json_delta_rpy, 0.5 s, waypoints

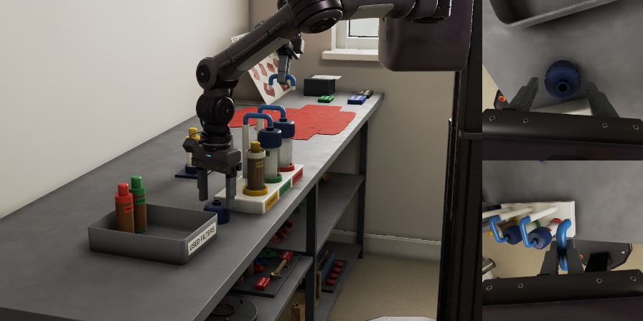R 381 -157 252, 12 39 -91, -27 -87 -41, 11. L 526 271 51, 1 0 -100, 79 -62 1, 72. Base. Camera 375 1831 582, 6 -96 -27, -100 -6 -1

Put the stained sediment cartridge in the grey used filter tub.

{"right": {"position": {"x": -0.2, "y": -0.1, "z": 0.1}, "grip": 0.00}, "left": {"position": {"x": -5.7, "y": -9.1, "z": 88.4}, "rotation": {"roll": 0.4, "pitch": -10.6, "yaw": -30.4}, "grip": 0.39}, "base": {"forward": 0.0, "left": -0.1, "turn_left": 0.0}}
